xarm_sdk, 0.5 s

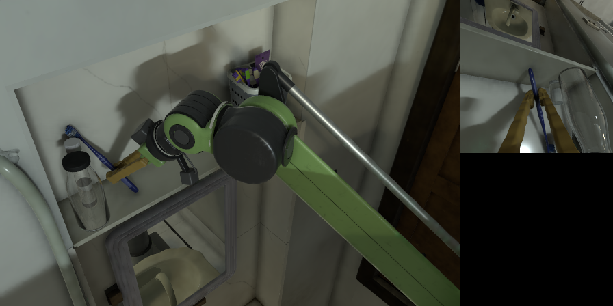R 761 317 1787, 66 29 -69, -51 85 -13, 7. Camera 159 537 2328, 59 -50 -63, -64 -77 0
arm.set_servo_cartesian([760.6, 317.2, 1787.3, -169.5, 45.7, -141.7])
arm.set_gripper_position(58)

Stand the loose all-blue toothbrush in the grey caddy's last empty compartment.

arm.set_servo_cartesian([760.6, 264.8, 1794.6, -178.8, 56.8, -165.4])
arm.set_gripper_position(0)
